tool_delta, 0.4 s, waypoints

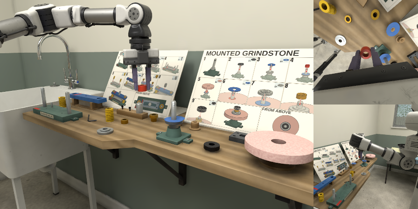R -51 123 770, 1 100 0, 97 0 25, 29. Base. Camera 277, 0 23 97, 100 2 0

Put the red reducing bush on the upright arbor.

R396574510500499485490
